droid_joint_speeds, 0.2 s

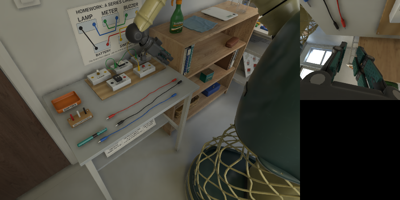R joints 131 17 30 109 -44 -88 10, 573 -206 132, -55 -46 -69, 64 -77 1, 27. Torso joints 521. Base. Camera 344 580 647, 27 -64 -72, -92 -38 0

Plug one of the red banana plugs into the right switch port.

[-0.31, -0.47, 0.04, -0.02, -0.20, -0.33, -0.14, 0.76, 0.006, 0.000, 0.000, 0.00]
